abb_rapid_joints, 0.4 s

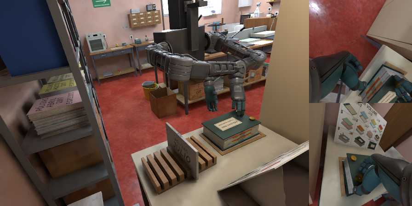R joints 89 18 -104 106 59 -104 136, 484 -53 83, 1 -1 -100, 66 -75 2, 55, tips 16 13 124, 24 82 125, 6 82 125, -10 40 66. L joints 64 25 -105 135 17 -82 -99, 343 -54 60, 80 -55 -24, 20 -14 97, 41, tips 15 -19 124, 21 -74 125, 4 -75 125, -13 -75 121. Torso joints 299. Base. Camera 918 -785 569, -78 43 -45, 54 83 -12
T_ROB_R: MoveAbsJ [89.1,18.5,-103.9,105.7,59.3,-104.4,136.4], vmax, fine, tool0;
T_ROB_R: g_MoveTo 54.6;
T_ROB_R: Set_thumb [15.8,12.7,124.4];
T_ROB_R: Set_index [23.5,82.2,125.3];
T_ROB_R: Set_middle [6.3,82.2,124.7];
T_ROB_R: Set_ring [-9.9,40.2,65.7];
T_ROB_L: MoveAbsJ [64.3,25.4,-104.9,134.7,17.1,-81.7,-98.8], vmax, fine, tool0;
T_ROB_L: g_MoveTo 40.8;
T_ROB_L: Set_thumb [14.8,-18.9,124.0];
T_ROB_L: Set_index [20.6,-74.4,125.4];
T_ROB_L: Set_middle [4.4,-75.0,124.8];
T_ROB_L: Set_ring [-12.5,-75.2,121.3];
Set_torso [299.1];
Set_base [0.0,0.0,0.0];

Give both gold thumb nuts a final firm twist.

T_ROB_R: MoveAbsJ [88.8,18.7,-103.8,105.7,59.5,-104.1,136.3], vmax, fine, tool0;
T_ROB_R: g_MoveTo 17.6;
T_ROB_R: Set_thumb [16.2,33.9,121.6];
T_ROB_R: Set_index [23.0,71.2,124.8];
T_ROB_R: Set_middle [6.3,73.5,124.0];
T_ROB_R: Set_ring [-9.9,40.2,60.4];
T_ROB_L: MoveAbsJ [64.3,25.2,-104.9,134.6,17.2,-81.7,-98.8], vmax, fine, tool0;
T_ROB_L: g_MoveTo 40.7;
T_ROB_L: Set_thumb [14.7,-18.4,123.9];
T_ROB_L: Set_index [20.6,-74.7,125.5];
T_ROB_L: Set_middle [4.2,-75.8,124.8];
T_ROB_L: Set_ring [-12.3,-75.3,121.3];
